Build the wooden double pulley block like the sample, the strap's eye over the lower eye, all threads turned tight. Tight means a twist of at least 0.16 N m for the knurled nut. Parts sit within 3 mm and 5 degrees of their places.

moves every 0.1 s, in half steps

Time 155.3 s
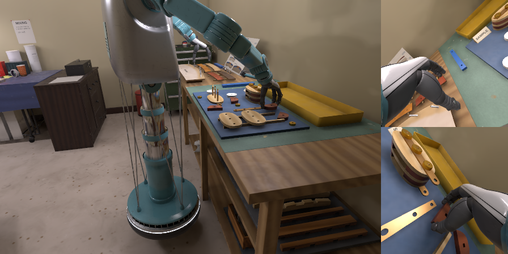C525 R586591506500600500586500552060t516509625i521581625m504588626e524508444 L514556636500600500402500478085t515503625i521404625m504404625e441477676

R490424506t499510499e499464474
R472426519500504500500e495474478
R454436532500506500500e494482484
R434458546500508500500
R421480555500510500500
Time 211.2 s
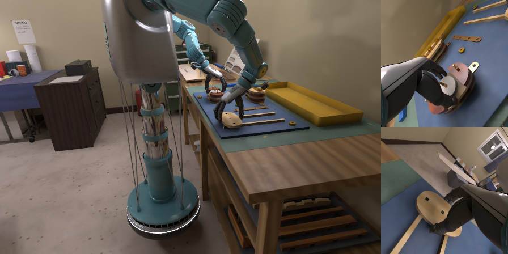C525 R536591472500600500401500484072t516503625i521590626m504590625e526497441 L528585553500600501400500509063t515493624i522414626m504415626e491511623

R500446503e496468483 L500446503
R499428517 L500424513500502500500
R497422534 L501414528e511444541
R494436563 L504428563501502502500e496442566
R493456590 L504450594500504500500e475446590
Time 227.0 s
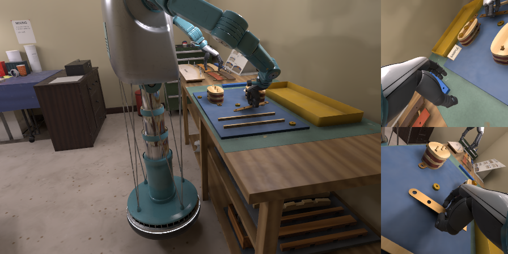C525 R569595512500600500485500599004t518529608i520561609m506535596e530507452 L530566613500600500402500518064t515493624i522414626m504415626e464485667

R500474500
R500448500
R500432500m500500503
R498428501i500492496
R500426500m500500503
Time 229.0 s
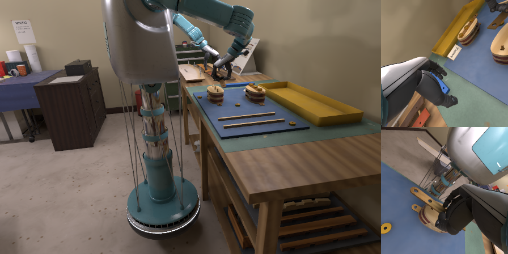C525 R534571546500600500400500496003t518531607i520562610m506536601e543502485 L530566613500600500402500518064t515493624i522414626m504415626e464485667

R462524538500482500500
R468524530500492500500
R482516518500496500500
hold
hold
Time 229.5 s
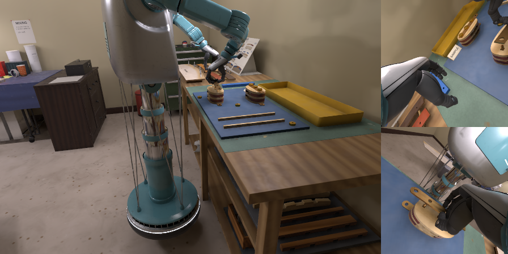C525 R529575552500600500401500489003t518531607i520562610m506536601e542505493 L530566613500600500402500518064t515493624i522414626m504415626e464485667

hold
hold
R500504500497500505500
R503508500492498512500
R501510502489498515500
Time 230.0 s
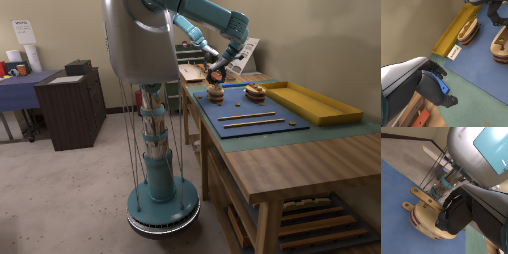C525 R529577552494600496401494489003t518531607i520562610m506536601e541506495 L530566613500600500402500518064t515493624i522414626m504415626e464485667

R501512502490498513500
R501514502492498512500
R501514502492498509500
R500516500
R500518500
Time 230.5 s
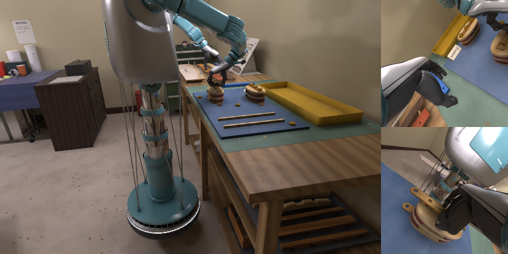C525 R529581551486599490402485488003t518531607i520562610m506536601e539509503 L530566613500600500402500518064t515493624i522414626m504415626e464485667

R500518500
R500520500500500500500m500500499
Rm500500501
Ri501493496m500501502
R506516500
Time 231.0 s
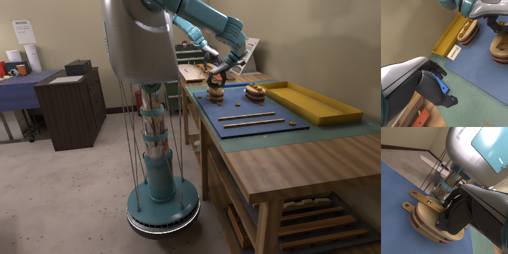C525 R528582552486599490402485487003t518531606i520562610m506535597e538510503 L530566612501600500402500518064t515493624i522414626m504415626e464485667

hold
hold
R506510500493502498500
R506506500490504498500
R504506502492502499500
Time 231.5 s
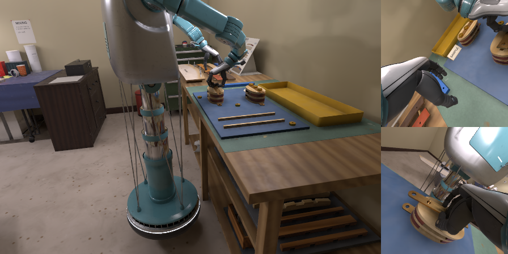C525 R528581551486598487402485489003t518531606i520563611m506536598e538510504 L530566613500600500402500518064t515493624i522414626m504415626e464485667

hold
hold
R504504502498502501500m500500501
R504500502500504503500
hold
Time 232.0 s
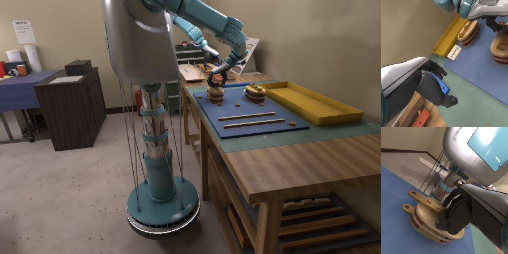C525 R529581552485598487402483490003t518531606i520563611m506536599e538510505 L530566613500600500402500518064t515493624i522414626m504415626e464485667

R502500499i500493497
hold
hold
Rt500501500i499494496m500501488
Rt500506499i499490494m501507474
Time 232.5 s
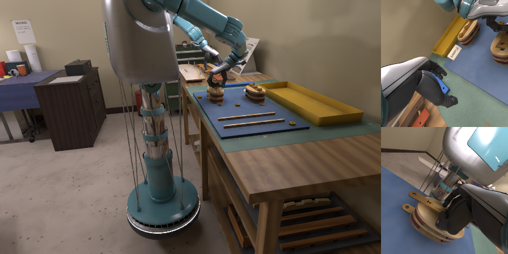C525 R529581552484598487402483490003t518531606i519563611m506536591e538510505 L530566613500600500402500518064t515493624i522414626m504415626e464485667

R501498502500502503500t501510496i501486491m501506476
R501498502500504503500t501513494i502485491
R500502500t501514493m500500496
R500506500i502486492m500500497
R500508500m500500497
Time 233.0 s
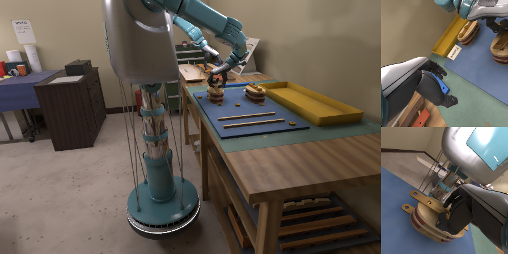C525 R529581552483598487402482492006t518530607i519562610m507542571e537511505 L530566613500600500402500518064t515493624i522414626m504415626e464485667

R500508500
R500512500m500500497
R500514500
R499514498t500513494m500500497
hold
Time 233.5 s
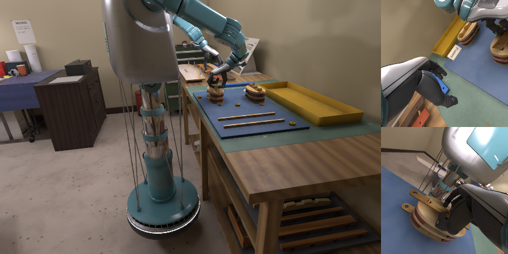C525 R529582552483598487402482492006t518531607i520562609m507542566e537511506 L530566613500600500402500518064t515493624i522414626m504415626e464485667

Ri501486494m500501498
R502510499
hold
Rm500501498
R502510499500500500500
R499506498500498500500
R499500498500494500500t500514493m500501499
R497500497500490500500e502492509
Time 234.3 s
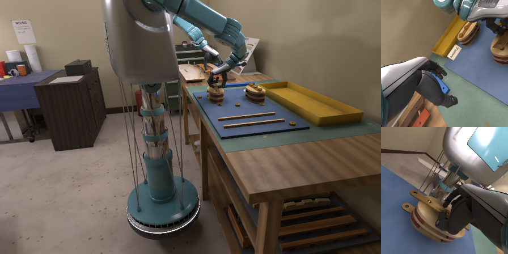C525 R529582552483598486402481489006t518532606i519562610m507544563e537511506 L530566613500600500402500518064t515493624i522414626m504415626e464485667

R496502498500488500500
hold
Rt501509496i501486491m500501500
hold
hold
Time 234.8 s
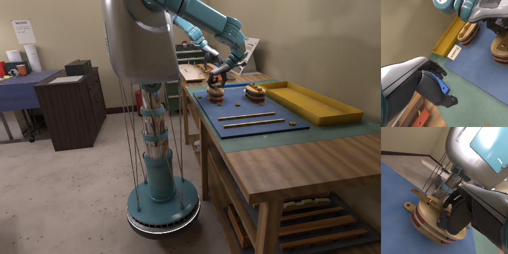C525 R528582552483598486403481485004t517535603i518562611m507545563e537510508 L530566613500600500402500518064t515493624i522414626m504415626e464485667

hold
Rt500504499i501492496
Rt500499500i501500500
Ri500501500
Rt500498501i500502500
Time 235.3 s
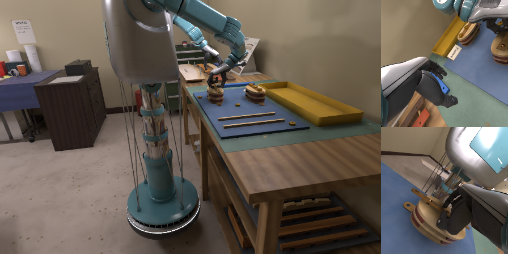C525 R528582552483598486403481485005t517534603i518563611m507545563e537510508 L530566613500600500402500518064t515493624i522414626m504415626e464485667

Rt500497501i500503500
Rt500496502i500504500
Rt499490501i499508498m500499504
Rt499488502i499507497m500499506
Rt499489501i499504497m500500506
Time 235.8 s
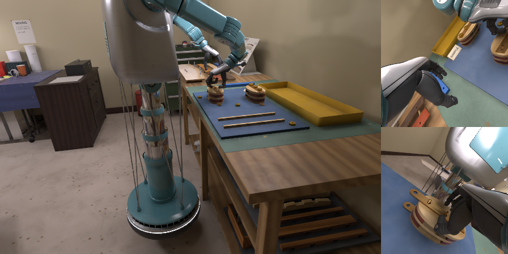C525 R528582552483598486403481485021t516522606i517571609m507544567e537510508 L530566613500600500402500518064t515493624i522414626m504415626e464485667

Rt500498500m500500506
R500490500t501503500i500499499m500499505
R500472500m500499504
R500452500503500495500
R497438497511500488500
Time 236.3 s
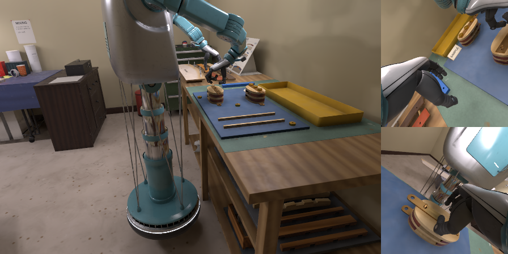C525 R528575552486598488402484484019t517523606i517571608m507543574e539508505 L530566613500600500402500518064t515493624i522414626m504415626e464485667

R496450495517500480500
R496484495520500477500
R496504498517500483500
R497506500
hold
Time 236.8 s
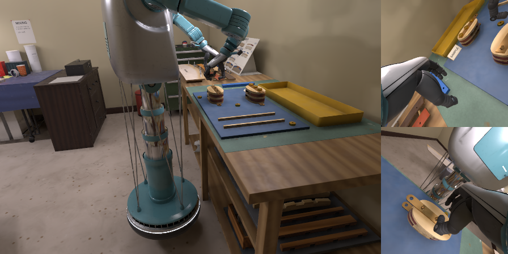C525 R528571552500600500401500483019t517523606i517571608m507543574e542504493 L530566613500600500402500518064t515493624i522414626m504415626e464485667

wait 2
Rt500500501i500501502m499500501
Rt501495509i499508511m499501512
Rt502483516i501521517m498512533
Rt500472516i503528514m498542547
Rt499471508i504522506m499554538
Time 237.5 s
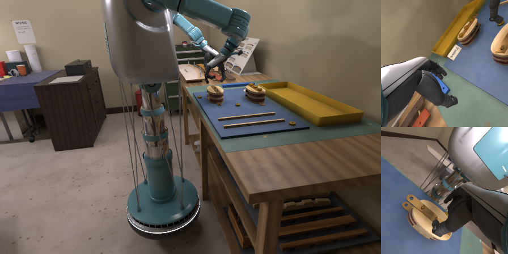C525 R528571552500600500401500483052t519507623i517593625m504555608e542504493 L530566613500600500402500518064t515493624i522414626m504415626e464485667

Rt497482501i504510500m500545517
Rt498491498i502505499m500528502
hold
hold
R516502479500516500500t499506501i500495501m500491500e504492471
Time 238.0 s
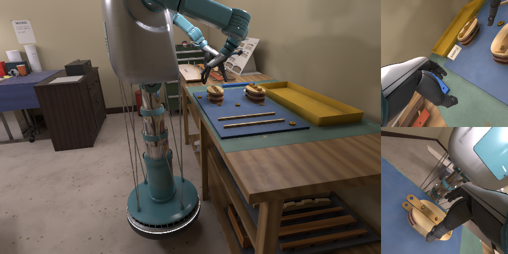C525 R528571552500600500401500483096t516488623i521605625m504605625e542504493 L530566613500600500402500518064t515493624i522414626m504415626e464485667

R533504456499536498500t499512501i500488501m500487500
R552506432500558500500t500513501i500486501m500487500
R565506416500572500500t500513500i500489500m500488500
R573506404500580500500t500512500i500490500m500488500
R574508402500582500500t500513500i500489500m500488500e467480381
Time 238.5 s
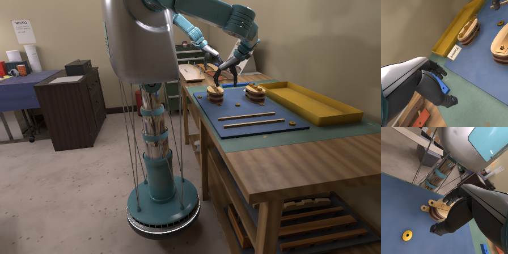C525 R542573533500600500407500537066t515506624i521588626m504586625e540502467 L530566613500600500402500518064t515493624i522414626m504415626e464485667

R574508402500584500500t500512500i500490500m500488500e461478393
R574508402500584500500t500511500i500489500m500488500e456480406
R576508401502582499500t500510500i500490500m500495500e455480417
R576508401502582499500t500502500i500494500m500496500e456482430
R574508402500584500500t500502500i500496500m500498500e462482443
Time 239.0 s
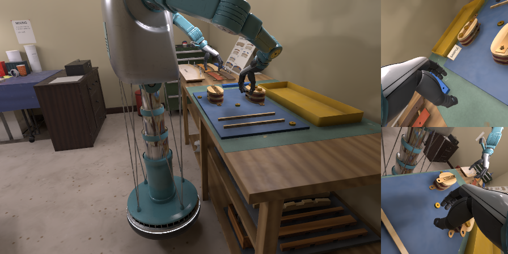C525 R563575507500600500459500591036t515521624i521572626m504573625e529496443 L530566613500600500402500518064t515493624i522414626m504415626e464485667

R574508402500584500500i500497500m500499500
R574508402499582498500t500510498i500493498m500497499
R574508402499582498500t500501500i500500499m500499500
R574508402500582500500t500501500
R574510405500582500500
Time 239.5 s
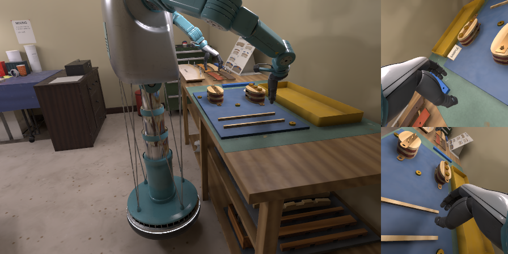C525 R583577481499600500535500594030t515524624i521569625m504570625e521493434 L530566613500600500402500518064t515493624i522414626m504415626e464485667

R569518412499576498500t500499500
R560528422499566498500
R540538448499546498500
R520542475499524498500e513518518
R506530492499508498500
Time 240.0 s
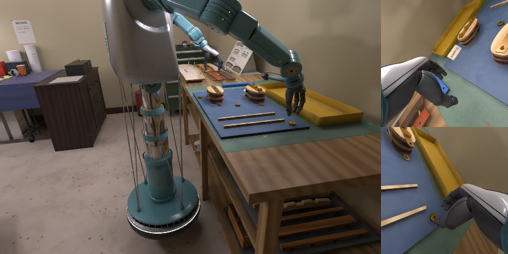C525 R596585463500600500577500564032t515523624i521570625m504570625e522496435 L530566613500600500402500518064t515493624i522414626m504415626e464485667

hold
R498502501500500500500
hold
R501504502
R500518503
